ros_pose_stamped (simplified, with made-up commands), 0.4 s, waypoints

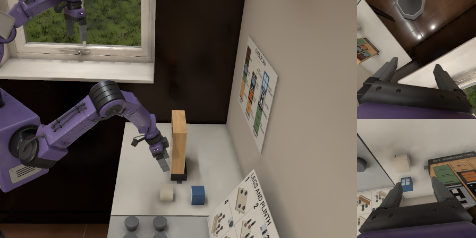R 540 -363 155, 28 -27 -92, 70 71 0, 76. L 526 202 565, 0 0 -100, 0 100 0, 94. Base. Camera -315 -1151 1069, 65 56 -51, 67 -74 5
right_pose: {position: {x: 0.5404, y: -0.3634, z: 0.1550}, orientation: {x: 0.372, y: 0.907, z: -0.073, w: 0.185}}
right_gripper: {position: 0.0757}
left_pose: {position: {x: 0.5257, y: 0.2024, z: 0.5654}, orientation: {x: 0.000, y: 1.000, z: 0.000, w: 0.000}}
left_gripper: {position: 0.0940}
base: {forward: 0.0000, left: 0.0000, turn_left: 0.000}

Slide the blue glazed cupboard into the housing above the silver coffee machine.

right_pose: {position: {x: 0.5635, y: -0.4835, z: 0.0807}, orientation: {x: 0.368, y: 0.908, z: -0.076, w: 0.185}}
left_pose: {position: {x: 0.5267, y: 0.2023, z: 0.5651}, orientation: {x: 0.000, y: 1.000, z: 0.000, w: 0.000}}
base: {forward: -0.0001, left: 0.0000, turn_left: 0.000}
